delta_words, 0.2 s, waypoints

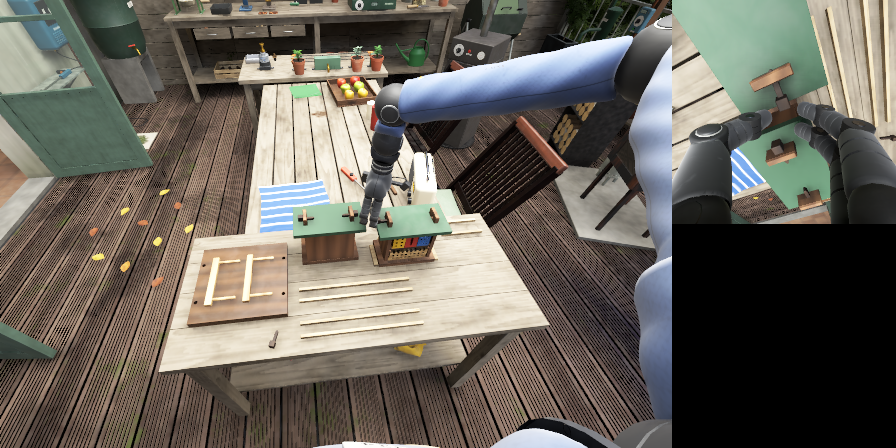R 111 662 648, -6 100 -2, -35 -4 -93, 31, tips 0 -28 176, 15 27 178, -15 26 178. Base. Camera 861, 0 73 68, 100 0 0

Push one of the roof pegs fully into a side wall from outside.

R left 9 up 2 away 10 tipaway 7 ccw 2 tipright 3 open 1t500500500i500501500m500500500 B500500500
